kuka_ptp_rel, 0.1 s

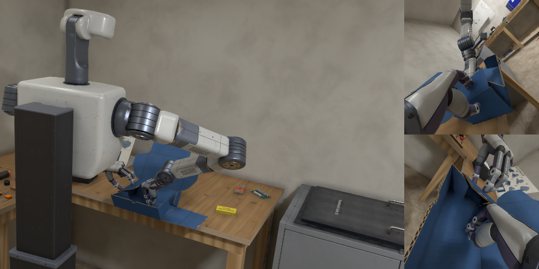R joints 62 50 -106 110 25 -25 28, 451 -117 867, 21 -1 -98, 43 90 8, 0, tips 11 40 122, 23 45 124, 6 50 126, -10 42 60, -22 40 55. L joints 77 38 -126 104 64 20 -12, 433 -5 930, 23 -52 -82, -1 84 -54, 45, tips 16 -21 124, 22 -85 125, 6 -78 125, -9 -40 65, -21 -39 59. Torso joints 819. Base. Camera -1101 -704 1630, 94 24 -26, 27 -96 10

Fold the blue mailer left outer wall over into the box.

R: PTP_REL {A1 -0.02, A2 0.06, A3 0.01, A4 0.05, A5 -0.04, A6 0.02, A7 0.01}
L: PTP_REL {A1 -0.03, A2 0.02, A3 0.07, A4 0.06, A5 0.06, A6 -0.09, A7 -0.10}
L: GRIP(50.4)
L: SET_ring({ring_x -1.0, ring_y 0.1, ring_z 1.1})
L: SET_little({little_x -0.1, little_y 0.0, little_z 1.0})
